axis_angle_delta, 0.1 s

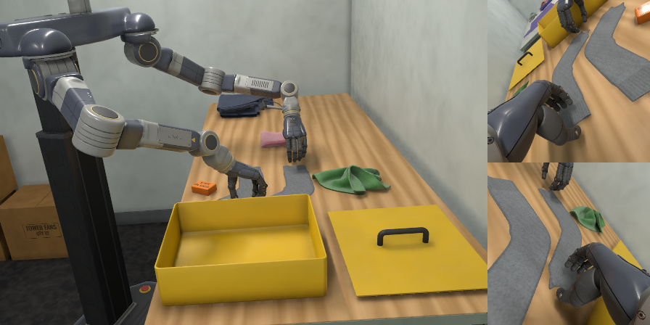R 506 -19 47, 3 3 -100, 66 75 4, 43, tips 15 18 124, 21 76 126, 4 76 125, -13 77 122, -28 79 109. L 550 323 46, 1 -5 -100, -35 94 -5, 44, tips 15 -18 124, 21 -76 126, 4 -76 125, -12 -77 122, -27 -79 109. Base. Camera 947 -1119 639, -34 86 -38, 94 34 -8

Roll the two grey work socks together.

right position: 0.1 -0.2 -1.9; rotation: 0.05 -0.11 -0.99 0.3; thumb: 0.0 0.0 0.0; index: 0.0 0.0 0.0; middle: 0.0 0.1 0.0; ring: 0.0 0.0 0.0; little: 0.0 0.0 0.0
left position: 0.3 -0.1 -1.9; rotation: 0.83 -0.56 0.01 0.6; gripper: 4.4; thumb: 0.0 0.0 0.0; index: 0.0 0.0 0.0; middle: 0.0 0.0 0.0; ring: 0.0 0.0 0.0; little: 0.0 0.0 0.0
base: 0.0 0.0 0.0
